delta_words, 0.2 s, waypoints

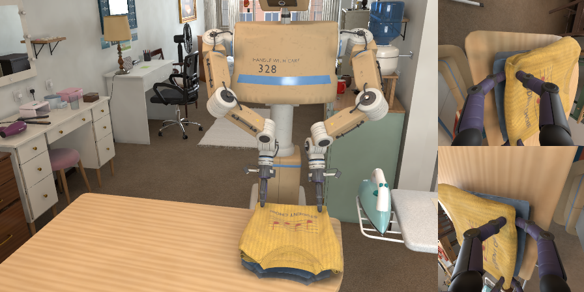R 146 763 1300, -11 86 -49, 19 50 84, 13, tips 0 -16 145, 0 14 146. L 352 761 1251, 0 86 -51, -20 -50 -84, 14, tips 0 16 145, 0 -14 146. Base. Camera 831, -1 37 93, 100 3 0

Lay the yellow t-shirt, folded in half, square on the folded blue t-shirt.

R right 1 up 4 away 7 tipaway 1 open 22t500489501i500512501 L right 2 up 4 away 7 tipaway 2 open 22t500512501i500487501 B500500500
